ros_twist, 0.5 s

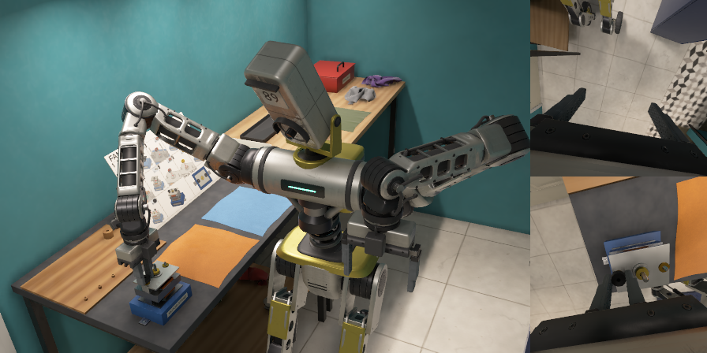R 355 -344 127, 0 0 -100, -100 -2 0, 24. L 364 270 335, 0 0 -100, 0 100 0, 110. Base. Camera 1119 473 970, -76 -44 -47, -46 88 -7

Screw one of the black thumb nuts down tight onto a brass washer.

right_twist: {linear: {x: 0.000, y: 0.000, z: 0.000}, angular: {x: 0.00, y: 0.00, z: -1.18}}
right_gripper: {position: 0.016}
left_twist: {linear: {x: 0.000, y: 0.000, z: 0.000}, angular: {x: 0.00, y: 0.00, z: 0.00}}
left_gripper: {position: 0.110}
cmd_vel: {linear: {x: 0.000, y: 0.000}, angular: {z: 0.000}}
